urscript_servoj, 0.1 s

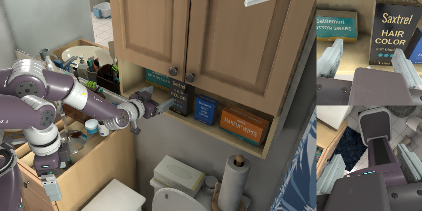R joints -49 12 -8 123 -1 54 49, 283 36 94, 0 1 -100, 0 -100 -1, 94. L joints 6 1 76 60 -129 48 141, 610 360 91, 73 66 -17, 65 -75 -11, 88. Torso joints 872. Camera 458 -473 703, 14 78 -61, 99 -17 1
servoj([-0.8487, 0.2101, -0.1460, 2.1401, -0.0113, 0.9352, 0.8556]) # right
rq_move(0) # right
servoj([0.0985, 0.0141, 1.3185, 1.0503, -2.2459, 0.8390, 2.4684]) # left
rq_move(16) # left
set_torso([0.872])

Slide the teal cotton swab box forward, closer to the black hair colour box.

servoj([-0.8467, 0.2118, -0.1460, 2.1387, -0.0120, 0.9345, 0.8540]) # right
servoj([0.2042, -0.0107, 1.3134, 1.0924, -2.3096, 0.7881, 2.3633]) # left
